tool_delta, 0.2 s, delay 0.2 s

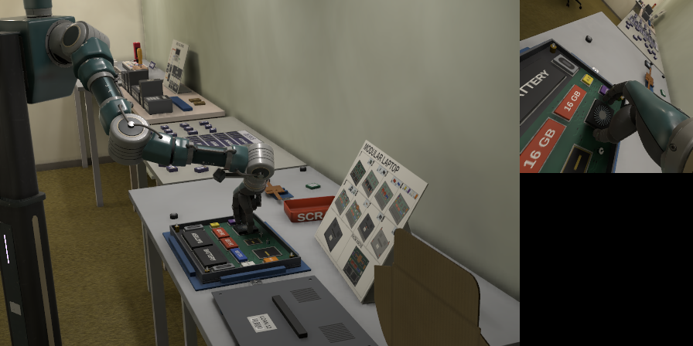R -69 668 1826, 0 100 1, -33 -1 94, 61, tips 14 7 124, 24 83 125, 6 84 125, -10 43 56, -22 42 51. Base. Camera 704, -1 28 96, 100 4 0

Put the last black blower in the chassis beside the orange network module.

R500500486500500500499t500502500i500501500m500500500r500498507l501497508 B500500500
